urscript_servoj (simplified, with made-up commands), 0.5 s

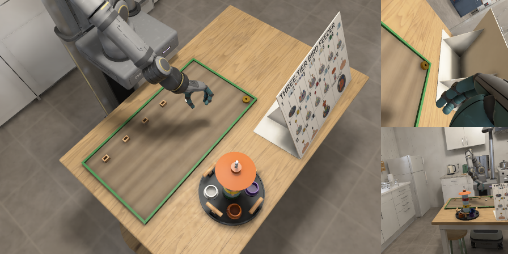R joints 71 26 59 127 33 22 -114, 445 -12 165, 22 -12 -97, 48 88 0, 33, tips 12 16 105, 20 61 106, 5 62 105. Torso joints 558. Base. Camera 811 -401 1001, -35 32 -88, 76 65 -7
servoj([1.2342, 0.4596, 1.0284, 2.2204, 0.5753, 0.3779, -1.9913])
rq_move(151)
set_thumb([0.012, 0.016, 0.105])
set_index([0.020, 0.061, 0.106])
set_middle([0.005, 0.062, 0.105])
set_torso([0.558])
set_base([0.000, 0.000, 0.0000])

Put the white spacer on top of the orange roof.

servoj([1.0851, 0.6694, 0.8482, 2.3551, 0.3882, 0.4217, -2.0757])
rq_move(159)
set_thumb([0.013, 0.018, 0.104])
set_index([0.020, 0.061, 0.105])
set_middle([0.005, 0.061, 0.105])
